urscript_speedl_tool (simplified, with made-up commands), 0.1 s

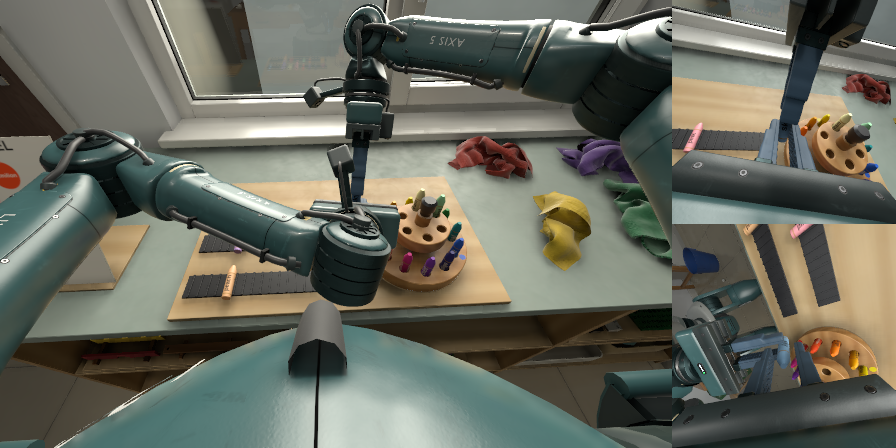R 35 275 327, -6 87 -50, 9 50 86, 29. L 34 296 303, 10 50 86, 99 0 -11, 14. Base. Head -3 49. Camera 466, 0 75 66, 100 0 0

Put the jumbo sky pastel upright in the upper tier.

right: speedl(in_tool([0.001, -0.005, -0.008, 0.00, 0.04, 0.08]), a=5)
right: rq_move(231)
left: speedl(in_tool([0.000, 0.000, 0.000, 0.00, 0.00, 0.00]), a=5)
left: rq_move(233)
set_base([0.000, 0.000, 0.00])
set_head([0.00, 0.00])
